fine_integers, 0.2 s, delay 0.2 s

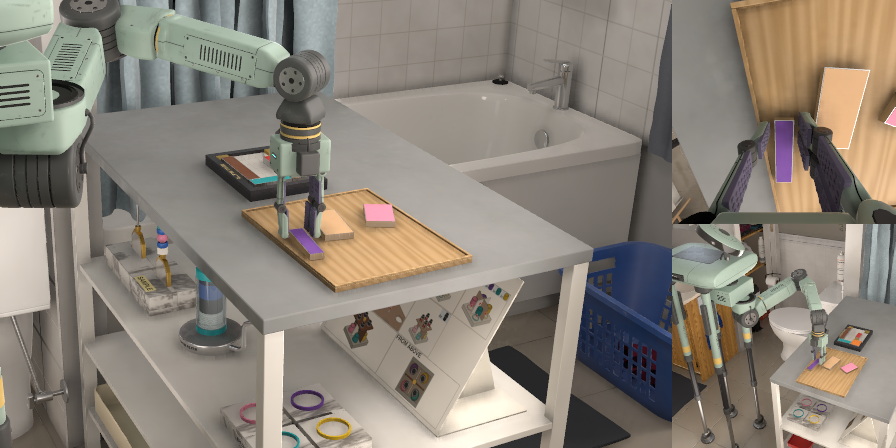R 639 29 34, 0 0 -100, 99 -12 0, 36. Base. Camera -120 -1435 745, 45 80 -39, 88 -48 4
63942,2948,3357,23466,20861,-37,3565,0,0,0

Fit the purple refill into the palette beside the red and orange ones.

63955,2941,3367,23528,20914,-44,1965,-4,-4,0
